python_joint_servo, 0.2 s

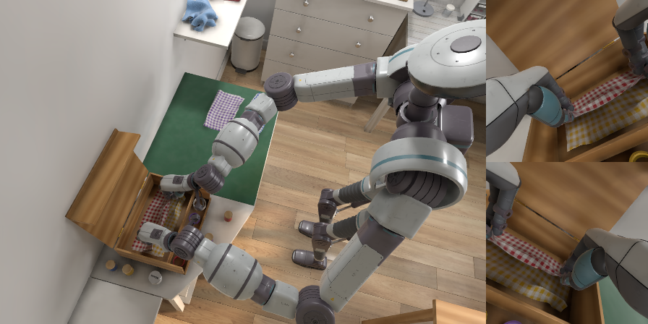R joints 81 -2 -91 71 16 -70 85, 774 281 67, 21 3 -98, 98 4 21, 0, tips 20 43 154, 29 61 154, 6 60 154. L joints 33 46 -16 92 35 -48 18, 768 465 69, 22 0 -97, -97 -2 -22, 0, tips 21 -45 154, 30 -62 155, 6 -60 154. Torso joints 522. Base. Camera 440 741 1328, 7 -49 -87, -95 -29 9
right.servo_j([1.406, -0.028, -1.583, 1.236, 0.273, -1.221, 1.484])
right.gripper.move(0.000)
right.move_thumb(0.020, 0.043, 0.154)
right.move_index(0.029, 0.061, 0.154)
right.move_middle(0.006, 0.060, 0.154)
left.servo_j([0.578, 0.810, -0.273, 1.609, 0.604, -0.835, 0.322])
left.gripper.move(0.000)
left.move_thumb(0.021, -0.045, 0.154)
left.move_index(0.030, -0.062, 0.155)
left.move_middle(0.006, -0.060, 0.154)
torso.move(0.522)
base.move(0.000, 0.000, 0.000)

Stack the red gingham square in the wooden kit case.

right.servo_j([1.398, -0.028, -1.570, 1.238, 0.317, -1.231, 1.457])
right.move_thumb(0.022, 0.060, 0.150)
right.move_index(0.029, 0.053, 0.151)
right.move_middle(0.006, 0.059, 0.153)
left.servo_j([0.582, 0.823, -0.287, 1.609, 0.639, -0.874, 0.309])
left.move_thumb(0.022, -0.057, 0.151)
left.move_index(0.029, -0.055, 0.153)
left.move_middle(0.006, -0.058, 0.153)
